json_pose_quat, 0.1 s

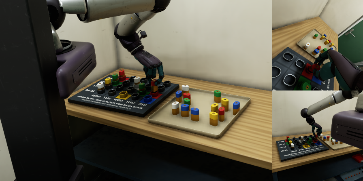R 514 -199 85, 0 0 -100, -36 -93 0, 15, tips 15 32 124, 24 61 125, 6 62 125, -10 42 56, -22 41 51. Camera -842 -457 629, 90 22 -39, 20 -98 -9
{"arm": {"position": [0.514, -0.199, 0.085], "rotation": [0.001, 0.983, -0.183, 0.001], "gripper": 0.015, "thumb": [0.015, 0.032, 0.124], "index": [0.024, 0.061, 0.125], "middle": [0.006, 0.062, 0.125], "ring": [-0.010, 0.042, 0.056], "little": [-0.022, 0.041, 0.051]}}

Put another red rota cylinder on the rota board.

{"arm": {"position": [0.514, -0.199, 0.069], "rotation": [0.001, 0.983, -0.183, 0.002], "gripper": 0.000, "thumb": [0.016, 0.045, 0.120], "index": [0.022, 0.054, 0.123], "middle": [0.006, 0.056, 0.123], "little": [-0.021, 0.041, 0.051]}}
